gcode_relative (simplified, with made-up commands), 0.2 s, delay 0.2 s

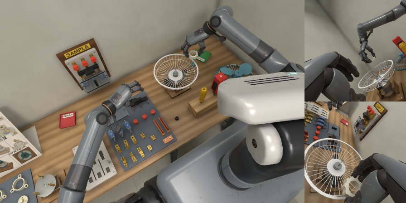R 574 -325 208, -1 0 -100, 53 84 -1, 42, tips 16 16 123, 26 74 125, 6 75 124, -14 42 56. L 510 27 220, 24 -64 -73, -25 69 -68, 40, tips 17 -18 124, 26 -75 125, 6 -75 124, -13 -40 67. Base. Camera 58 140 928, 47 -18 -87, -50 -86 -9

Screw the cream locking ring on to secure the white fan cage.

T1 G91 G1 X-0.3 Y37.9 Z-5.5 A0.1 B-0.1 C0.0 S26.9
T2 G91 G1 X0.0 Y0.0 Z0.0 A0.0 B0.0 C0.0 S39.9
